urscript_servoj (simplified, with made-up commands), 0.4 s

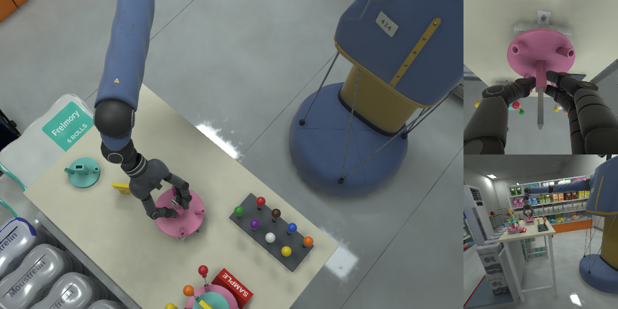R joints 98 43 -97 84 -64 33 -42, 881 -177 964, -4 58 -81, -100 -3 3, 12, tips 0 -18 176, 15 17 177, -15 17 178. Torso joints 619. Base. Camera 1018 132 2260, -26 -21 -94, -66 75 1
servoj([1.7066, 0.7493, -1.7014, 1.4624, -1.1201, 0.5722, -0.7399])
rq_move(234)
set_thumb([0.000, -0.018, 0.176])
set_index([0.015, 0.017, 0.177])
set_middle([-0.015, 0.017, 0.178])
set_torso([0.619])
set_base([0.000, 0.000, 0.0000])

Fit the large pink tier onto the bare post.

servoj([1.6755, 0.7512, -1.7029, 1.4657, -1.0975, 0.5508, -0.7457])
rq_move(255)
set_thumb([0.000, 0.007, 0.164])
set_index([0.015, -0.007, 0.167])
set_middle([-0.015, -0.005, 0.168])
set_base([0.000, 0.000, -0.0002])
